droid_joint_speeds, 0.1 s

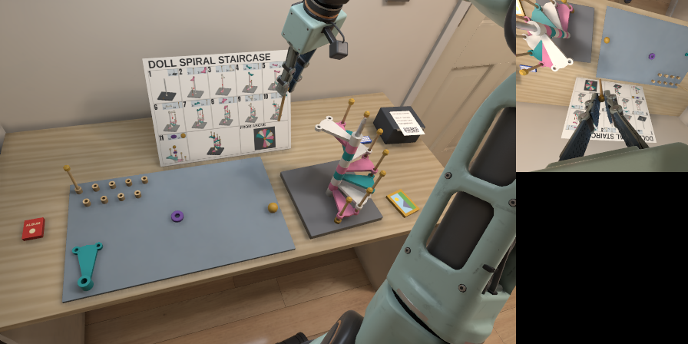R joints 65 35 55 86 -24 63 -22, 547 -231 338, 21 5 -98, -22 97 0, 13. Torso joints 366. Base. Camera 62 152 770, 52 -37 -77, -47 -88 10

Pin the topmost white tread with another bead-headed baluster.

[0.33, 0.14, 0.08, -0.47, -0.05, 0.39, -0.22, 0.94, -0.011, 0.000, 0.000, 0.00]
